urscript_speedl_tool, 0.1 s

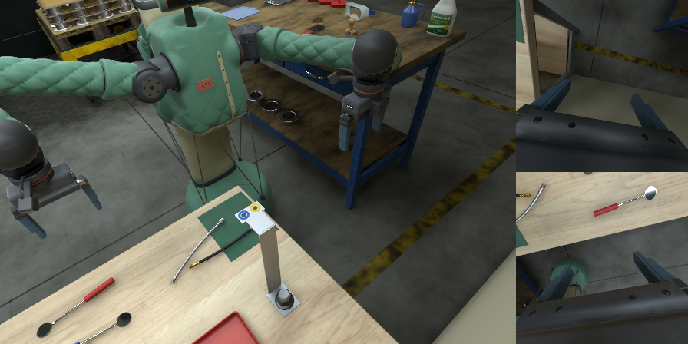R -470 499 420, 0 100 0, -81 0 -59, 110. L 209 484 614, 0 100 0, 80 0 59, 110. Camera 671, -7 69 72, 100 10 0

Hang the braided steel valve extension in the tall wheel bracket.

speedl(in_tool([0.001, -0.003, -0.002, 0.00, 0.00, 0.00]), a=5) # right
rq_move(0) # right
speedl(in_tool([0.000, 0.004, 0.005, 0.00, 0.00, -0.01]), a=5) # left
rq_move(14) # left
